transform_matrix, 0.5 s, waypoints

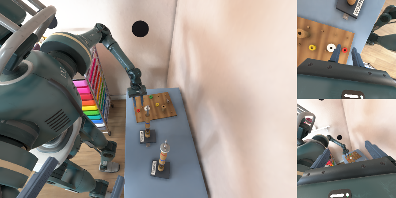R 318 -230 1358, 13 99 -7, 99 -13 0, 110. L 301 319 826, 11 -33 -94, -94 -35 1, 34. Camera 427 -281 1626, -7 63 -77, 99 11 0
right matrix: 0.009 0.991 0.134 0.318 0.069 -0.135 0.988 -0.230 0.998 0.001 -0.070 1.358; gripper: 0.110
left matrix: 0.329 -0.937 0.115 0.301 -0.879 -0.349 -0.326 0.319 0.345 0.006 -0.938 0.826; gripper: 0.034

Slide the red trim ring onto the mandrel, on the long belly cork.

right matrix: 0.009 0.991 0.133 0.318 0.069 -0.133 0.989 -0.230 0.998 0.000 -0.070 1.358
left matrix: 0.331 -0.937 0.112 0.296 -0.881 -0.349 -0.320 0.329 0.339 0.007 -0.941 0.789
